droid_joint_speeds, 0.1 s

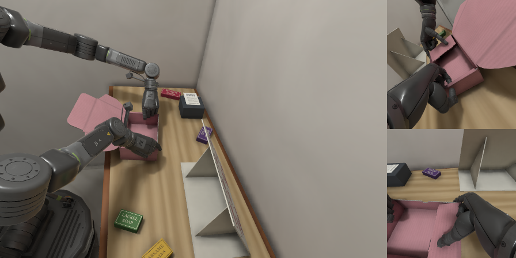R joints 76 8 -105 81 35 -45 123, 515 138 77, -2 59 -81, 98 -14 -13, 74, tips 16 -14 122, 15 106 124, 6 44 74, -10 40 66, -22 39 60. L joints 51 51 -55 63 108 -76 -86, 484 334 55, -1 -6 -100, -10 99 -6, 1, tips 18 -34 105, 19 -55 108, 7 -45 63, -10 -42 56, -22 -41 51. Torso joints 311. Base. Camera 576 -461 716, 14 75 -65, 98 -2 19

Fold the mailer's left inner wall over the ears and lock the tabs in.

[0.02, -0.22, -0.12, -0.10, -0.32, -0.39, 0.03, 0.41, 0.000, 0.000, 0.000, 0.000, 0.000, 0.000, 0.000, 0.000, 0.000, 0.000, 0.000, 0.000, 0.000, 0.000, 0.000, 0.00, 0.00, 0.00, -0.01, 0.00, 0.00, 0.00, 1.00, 0.000, 0.000, 0.000, 0.000, 0.000, 0.000, 0.000, 0.000, 0.000, 0.000, 0.000, 0.000, 0.000, 0.000, 0.000, 0.000, 0.000, 0.000, 0.00]
